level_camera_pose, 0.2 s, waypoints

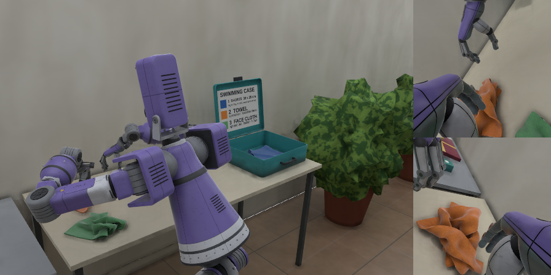R -447 754 1629, -2 100 4, -100 -2 10, 53, tips 15 13 124, 21 81 126, 4 81 126, -12 82 121. L -518 754 1433, -5 100 3, 2 3 -100, 54, tips 15 -13 124, 21 -81 125, 4 -83 125, -13 -83 122. Base. Camera 922, 1 33 94, 100 -3 0
R388688657498600504400498510053t500500500i500500500m500500500r500500500 L370688608495600503502503400054t500500500i500500500m500500500r500500500 B500500500

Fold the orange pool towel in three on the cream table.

R385691661497600505400497503052t500503499i500499500m500499500r500499500 L369691611494600504488503401055t500501500
